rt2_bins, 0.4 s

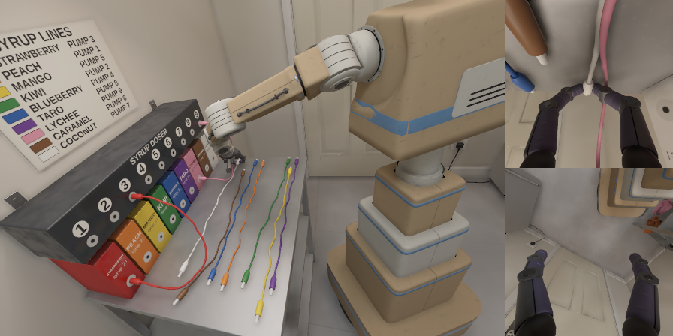R 272 -345 285, 0 0 -100, 0 100 0, 126, tips 0 -74 146, 0 74 147. L 460 539 15, 57 -20 -80, 33 94 0, 10, tips 0 12 145, 0 -14 146. Base. Camera -477 569 609, 82 -8 -57, -25 -94 -22

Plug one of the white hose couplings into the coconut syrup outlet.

0 128 128 128 128 128 128 0 128 128 128 128 128 128 128 128 135 128 128 128 255 128 134 131 128 119 133 128 128 128
